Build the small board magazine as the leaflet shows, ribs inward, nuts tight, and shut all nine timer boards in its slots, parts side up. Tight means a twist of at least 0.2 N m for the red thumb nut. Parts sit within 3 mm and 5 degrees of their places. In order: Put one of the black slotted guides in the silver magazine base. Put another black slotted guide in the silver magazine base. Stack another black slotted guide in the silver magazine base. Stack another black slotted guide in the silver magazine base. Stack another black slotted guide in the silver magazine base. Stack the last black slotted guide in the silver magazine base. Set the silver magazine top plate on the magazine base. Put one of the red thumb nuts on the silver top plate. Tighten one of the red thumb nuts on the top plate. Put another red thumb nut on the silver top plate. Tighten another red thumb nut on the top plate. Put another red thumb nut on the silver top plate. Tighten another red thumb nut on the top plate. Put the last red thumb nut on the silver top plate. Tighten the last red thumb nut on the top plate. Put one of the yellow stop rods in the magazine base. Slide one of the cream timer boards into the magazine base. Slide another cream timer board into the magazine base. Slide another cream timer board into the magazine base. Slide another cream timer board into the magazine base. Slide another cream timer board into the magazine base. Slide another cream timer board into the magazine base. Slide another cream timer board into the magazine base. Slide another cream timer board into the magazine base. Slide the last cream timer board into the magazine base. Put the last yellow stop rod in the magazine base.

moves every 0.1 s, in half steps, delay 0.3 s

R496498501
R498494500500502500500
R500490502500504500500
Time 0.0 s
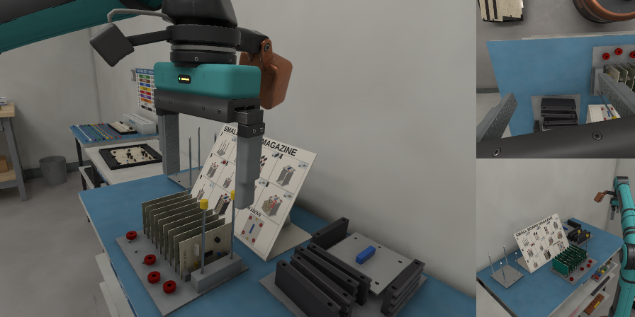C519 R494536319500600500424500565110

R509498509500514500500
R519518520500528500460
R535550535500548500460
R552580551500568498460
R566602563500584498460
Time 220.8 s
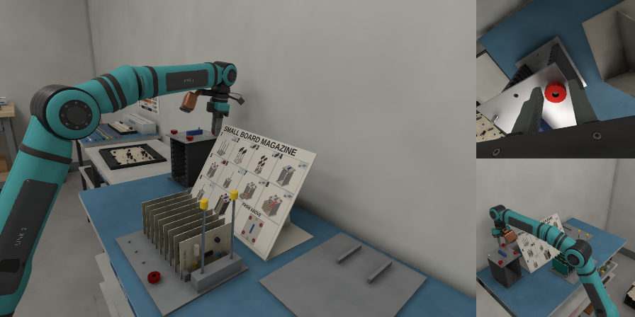C519 R479567514494600501550504413034

hold
hold
hold
R498496498500500498478
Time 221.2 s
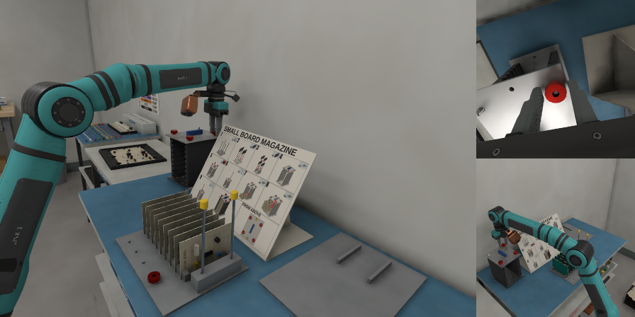C519 R479567514500600500561500421034

hold
hold
hold
hold
hold
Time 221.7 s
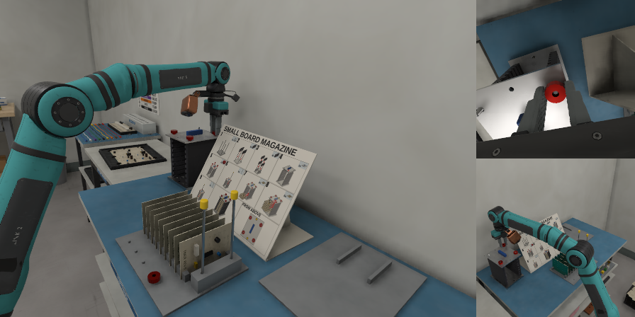C519 R479567514500600499561499421025

R498498498500542500500
R498498498500584500500
R498498498502616500500
R500498498502626500500
R500498498502630500500
R500498498500632500500
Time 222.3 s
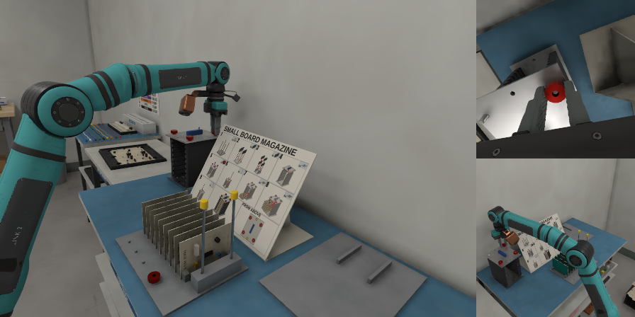C519 R479567514500600499537499407024

R498498498500632500500
R498498498502630500500
R498498498502630500500
R498498498500630500500
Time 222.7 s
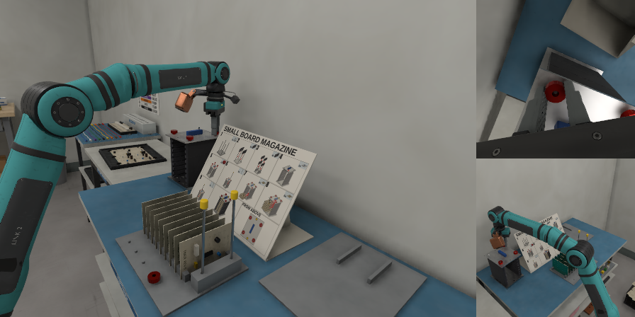C519 R479567514500600499463499407024

R498498498500632500500
R498498498500624500500
R497498496500590500500
R497498496500548500515
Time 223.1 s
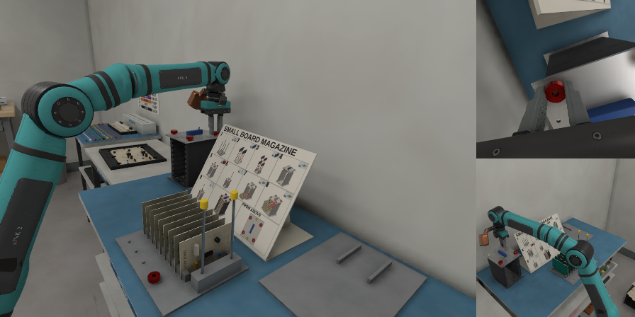C519 R479567514500600499410500457024

R497498496500518500510
hold
hold
R500498500500492500500
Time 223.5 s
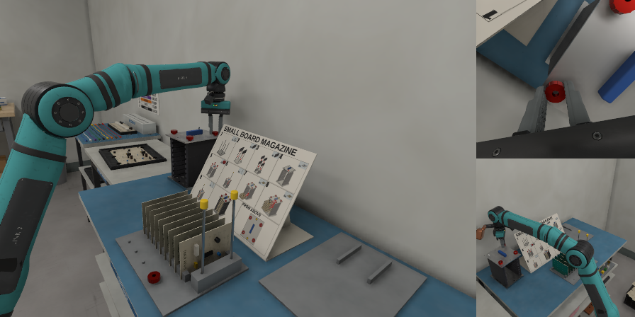C519 R479567514500600500400500504036

R500498498500456500500
R500496498500416500500
R500496498500386500500
R500496498502372500500
